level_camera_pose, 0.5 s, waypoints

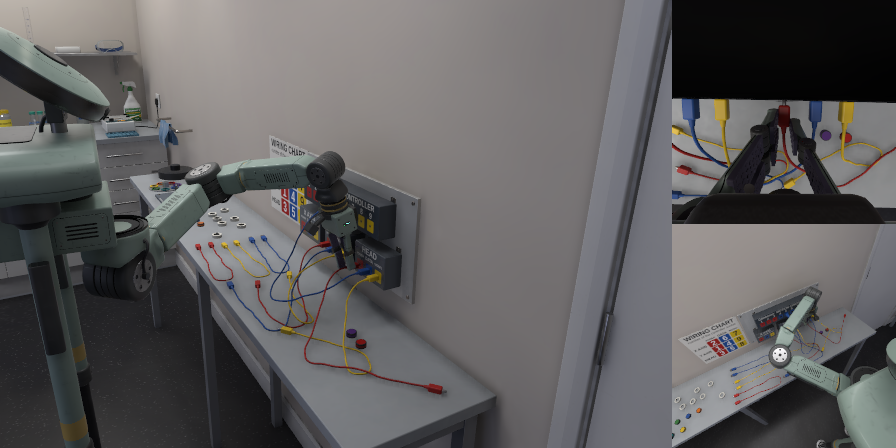R 33 536 1219, 22 97 13, 50 0 -86, 14. Base. Camera 678, 0 34 94, 100 -1 0
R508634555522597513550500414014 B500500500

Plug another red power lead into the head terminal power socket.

R511634556524596513550499414000
